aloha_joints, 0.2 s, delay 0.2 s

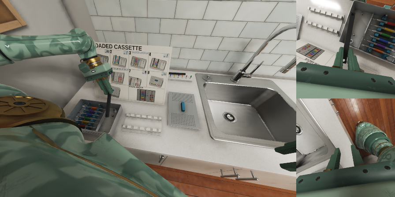R joints 99 58 -79 130 -123 123 110, 364 -230 169, 0 0 -100, -99 -17 0, 30. L joints 55 101 -53 122 149 -96 79, 296 381 126, -12 -41 -90, -52 80 -29, 13. Torso joints 343. Base. Head 34 50. Camera 129 43 464, 53 36 -77, 55 -83 0
[0.959, 1.760, -0.925, 2.129, 2.593, -1.684, 1.381, 0.12, 1.733, 1.015, -1.380, 2.266, -2.154, 2.151, 1.923, 0.27, 0.343, 0.000, 0.000, 0.000, 0.587, 0.874]

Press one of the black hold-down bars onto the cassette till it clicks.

[0.786, 1.773, -0.964, 1.992, 2.697, -2.070, 1.361, 0.00, 1.733, 1.015, -1.380, 2.266, -2.155, 2.151, 1.923, 0.27, 0.343, 0.000, 0.000, 0.000, 0.587, 0.874]
